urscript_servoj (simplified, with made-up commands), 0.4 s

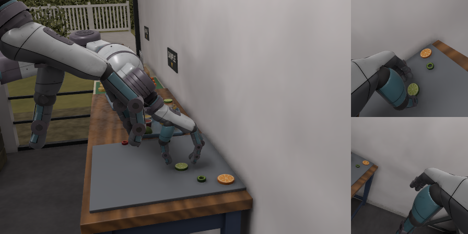R joints 116 73 -47 128 81 -98 50, 582 -329 312, 1 0 -100, 100 0 1, 119, tips 21 -14 152, 30 130 154, 6 130 155. L joints 130 43 -103 113 56 -73 81, 762 109 48, 0 1 -100, -100 -7 0, 52, tips 21 -22 153, 34 -94 155, 9 -94 155. Torso joints 370. Camera 679 -805 496, 7 94 -33, 100 -9 -3
right: servoj([2.0210, 1.2755, -0.8170, 2.2309, 1.4197, -1.7020, 0.8656])
right: rq_move(0)
right: set_thumb([0.021, -0.014, 0.152])
right: set_index([0.030, 0.130, 0.154])
right: set_middle([0.006, 0.130, 0.155])
left: servoj([2.2730, 0.7527, -1.7995, 1.9675, 0.9773, -1.2709, 1.4176])
left: rq_move(144)
left: set_thumb([0.021, -0.022, 0.153])
left: set_index([0.034, -0.094, 0.155])
left: set_middle([0.009, -0.094, 0.155])
set_torso([0.370])

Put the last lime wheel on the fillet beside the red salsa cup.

right: servoj([2.0292, 1.2715, -0.8125, 2.2262, 1.4238, -1.7100, 0.8635])
left: servoj([2.2934, 0.7995, -1.8026, 1.9630, 1.0435, -1.1163, 1.1788])
left: set_thumb([0.022, -0.022, 0.153])
set_torso([0.366])
